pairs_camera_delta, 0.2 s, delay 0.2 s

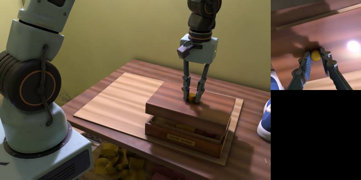R 180 12 832, 0 86 50, -89 -23 39, 25. Base. Camera 592, 0 -86 -50

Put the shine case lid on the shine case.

position x=-5 y=+19 z=+8 rotation rx=+0.8 ry=+1.3 rz=-2.0 grip=-25
